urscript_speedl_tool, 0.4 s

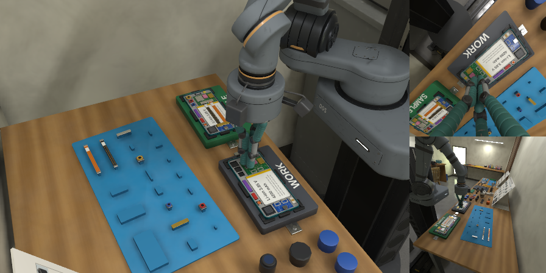R 90 605 593, 1 100 0, 41 0 -91, 2. Base. Camera 648, 0 67 74, 100 0 0

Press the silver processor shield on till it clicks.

speedl(in_tool([0.000, 0.000, 0.019, 0.00, 0.00, 0.00]), a=5)
rq_move(254)
set_base([0.000, 0.000, 0.000])
